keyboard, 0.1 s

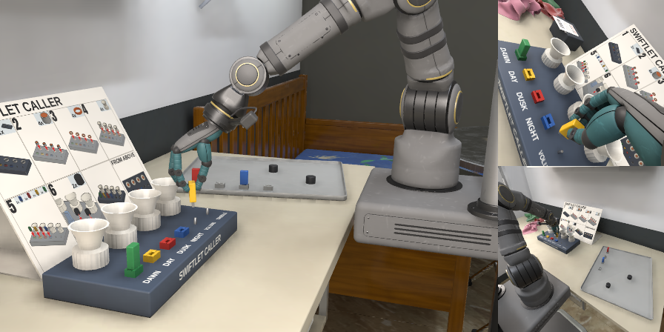R -98 269 930, 2 100 -1, -99 2 -12, 7, tips 13 30 104, 20 49 105, 5 50 105. Base. Camera 395, 0 24 97, 100 -1 0

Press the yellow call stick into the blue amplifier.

> a9 r1 s24 e5 j1 x7
